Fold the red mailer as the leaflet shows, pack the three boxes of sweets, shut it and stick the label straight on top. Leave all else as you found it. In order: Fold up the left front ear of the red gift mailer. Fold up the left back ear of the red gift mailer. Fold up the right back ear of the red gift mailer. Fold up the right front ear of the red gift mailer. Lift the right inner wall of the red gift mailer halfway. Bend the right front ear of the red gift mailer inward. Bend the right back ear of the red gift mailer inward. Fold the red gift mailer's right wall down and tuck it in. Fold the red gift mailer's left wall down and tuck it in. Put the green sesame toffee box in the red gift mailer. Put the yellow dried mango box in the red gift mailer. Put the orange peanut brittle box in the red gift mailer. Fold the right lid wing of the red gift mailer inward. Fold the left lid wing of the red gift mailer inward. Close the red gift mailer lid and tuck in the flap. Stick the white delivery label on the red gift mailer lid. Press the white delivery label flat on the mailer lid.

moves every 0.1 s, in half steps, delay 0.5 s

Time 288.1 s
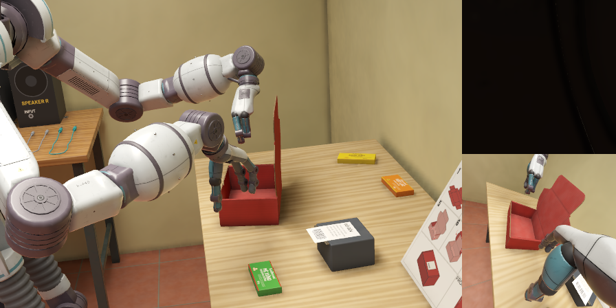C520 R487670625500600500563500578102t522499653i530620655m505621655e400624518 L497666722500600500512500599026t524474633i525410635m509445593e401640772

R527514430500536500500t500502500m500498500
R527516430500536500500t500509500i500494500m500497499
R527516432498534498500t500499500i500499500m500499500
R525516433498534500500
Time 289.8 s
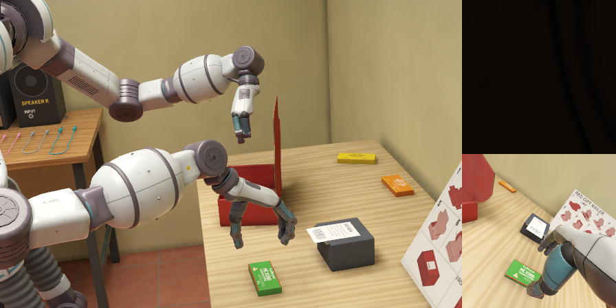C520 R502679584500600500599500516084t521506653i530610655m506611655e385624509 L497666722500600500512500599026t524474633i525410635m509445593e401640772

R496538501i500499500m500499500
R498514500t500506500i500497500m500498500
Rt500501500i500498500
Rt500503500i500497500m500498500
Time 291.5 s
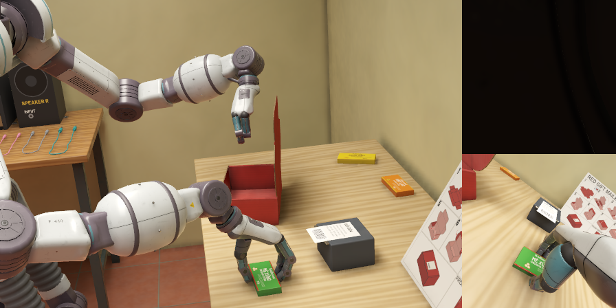C520 R502702584500600500599500515054t522520653i530594655m506594655e383632514 L497666722500600500512500599026t524474633i525410635m509445593e401640772

Rt501515498i500490499m500494499
hold
hold
Ri500491498
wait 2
R500452500
R500406500500502500500
R502382502500504500500
R494394511500506502500
R480414538500508502500e520484497
R465440569500508502500
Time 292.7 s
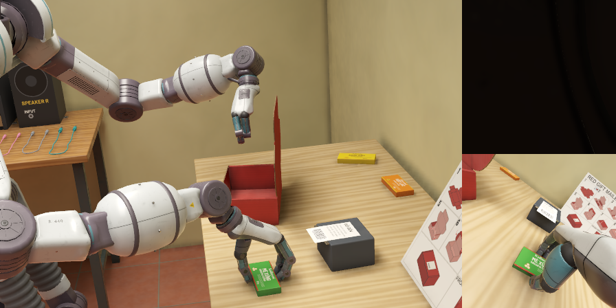C520 R502702584500600500599500515051t522521653i530592655m506593655e383632514 L497666722500600500512500599026t524474633i525410635m509445593e401640772

R455470591498506500500
R452488600498506500500
R455500605500506502500
R466498607500506502500
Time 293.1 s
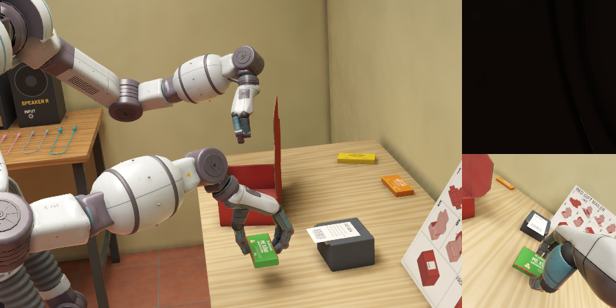C520 R502681584500600500599499512051t522521653i530592654m506592655e385626510 L497666722500600500512500599026t524474633i525410635m509445593e401640772

R479496611500506500500e543544576
R489496612498506500500e551540585
R495496612498506502500e552540592
R499494614500506502500e552536599
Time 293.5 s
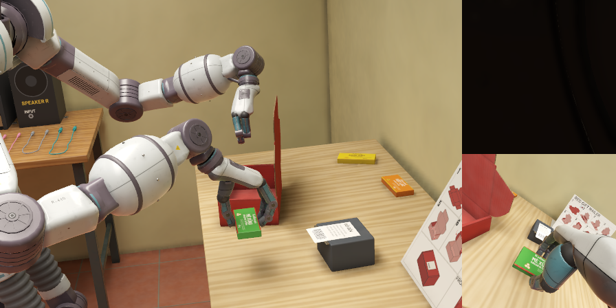C520 R493673602500600500600500507051t522521653i530592654m506592655e388630515 L497666722500600500512500599026t524474633i525410635m509445593e401640772

R501492611500506500500e550530601
R501492611500506498500e546524602
R499496612500506500500e542522604
R501494611500506500500e541516607
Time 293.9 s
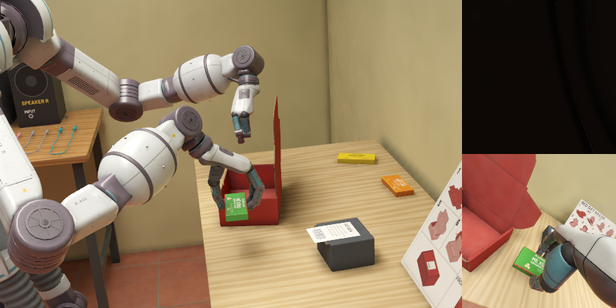C520 R488672625500600500600500502051t522521653i530592654m506592655e397640531 L497666722500600500512500599026t524474633i525410635m509445593e401640772

R501494611500506500500e537510607
R501496611500506500500e532506606
R504508607500506498500e526504603
R507530598500506498500e514506593
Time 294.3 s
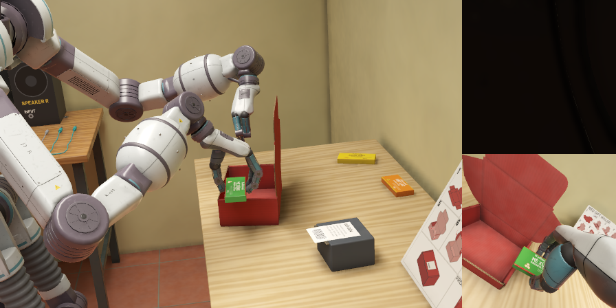C520 R489671649500600500600500497051t522521653i530592654m506592655e408647553 L497666722500600500512500599026t524474633i525410635m509445593e401640772

R512562569e498512561
R518590535e485516529
R522608508e477520508
R520602499e478518500
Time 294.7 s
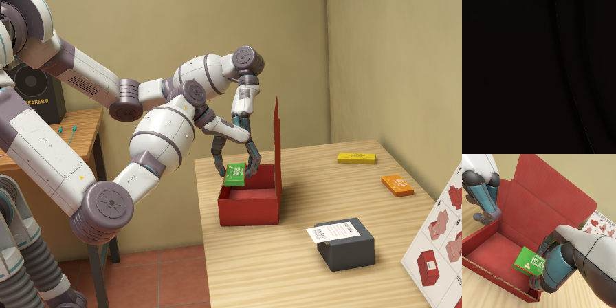C520 R489670674499600500600501492051t522521653i530592654m506592655e416650576 L497666722500600500512500599026t524474633i525410635m509445593e401640772

R511574494e483514497
R503542495
R499524496
R499522496
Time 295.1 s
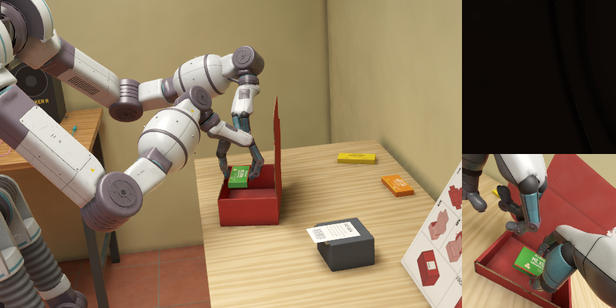C520 R492682689499600499599500489051t522521653i530592654m506592655e417652590 L497666723500600500512500599026t524474633i525410635m509445593e401640772

R500514498
hold
hold
hold
